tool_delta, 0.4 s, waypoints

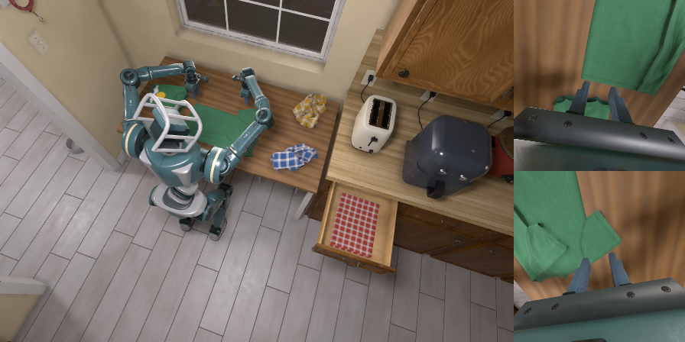R -29 1318 1082, 0 100 0, 32 0 95, 33. L -339 1318 1118, 0 100 -1, -31 -1 -95, 33. Base. Camera 2278, 2 91 42, 100 -2 0

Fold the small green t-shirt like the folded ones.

R489521553500500500497 L480486552500500500497 B500500500
